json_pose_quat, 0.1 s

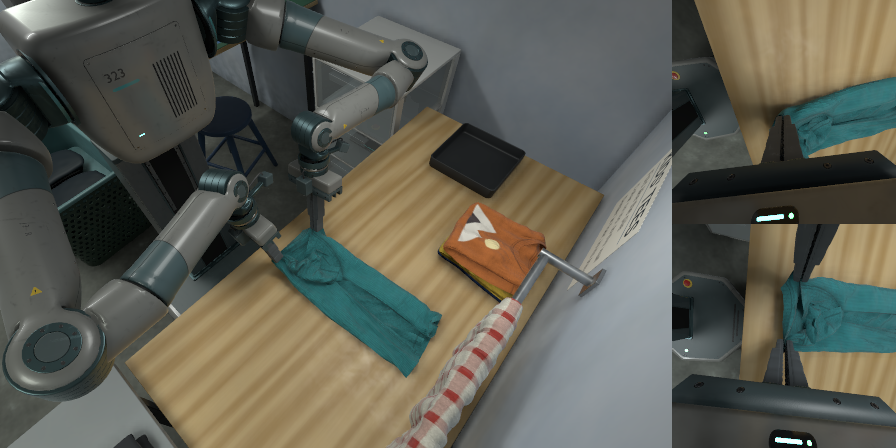R 415 -2 848, 15 17 -97, 99 -3 14, 5. L 429 128 849, 15 -18 -97, 99 3 15, 2. Base. Camera 822 -233 1608, -38 43 -82, 75 67 0
{"right": {"position": [0.415, -0.002, 0.848], "rotation": [0.009, -0.708, -0.697, -0.113], "gripper": 0.005}, "left": {"position": [0.429, 0.128, 0.849], "rotation": [0.118, 0.697, 0.708, -0.010], "gripper": 0.002}, "base": [0.000, 0.000, 0.000]}

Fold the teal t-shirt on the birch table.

{"right": {"position": [0.409, -0.002, 0.874], "rotation": [0.005, -0.707, -0.698, -0.116], "gripper": 0.007}, "left": {"position": [0.420, 0.128, 0.875], "rotation": [0.123, 0.694, 0.710, -0.002], "gripper": 0.000}}
